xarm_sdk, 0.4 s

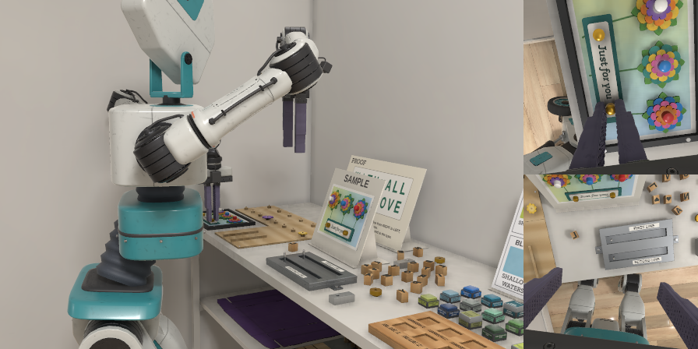R 371 31 304, 0 0 -100, 0 -100 0, 128. L 200 491 20, 0 0 -100, 96 28 0, 13. Base. Camera 59 -1370 448, 16 98 -15, 99 -16 0
right.set_servo_cartesian([371.1, 30.8, 304.1, -179.9, 0.0, 0.0])
right.set_gripper_position(850)
left.set_servo_cartesian([200.2, 490.7, 20.1, 179.8, 0.2, 106.3])
left.set_gripper_position(85)
base.move(0.0, 0.0, 0.0)

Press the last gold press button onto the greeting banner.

right.set_servo_cartesian([371.2, 31.0, 304.2, -179.9, 0.0, 0.0])
left.set_gripper_position(185)
base.move(-0.1, 0.0, 0.0)
